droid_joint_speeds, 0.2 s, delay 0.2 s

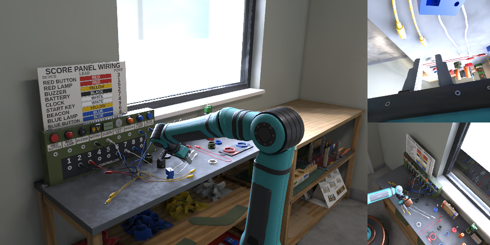R joints -4 -9 120 -48 70 101, 569 -119 920, 14 -69 -71, 98 19 1, 25. Camera -524 739 1508, 76 -58 -28, -61 -80 1

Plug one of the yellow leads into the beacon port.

[0.00, 0.02, -0.02, 0.02, 0.04, 0.00, 0.78]
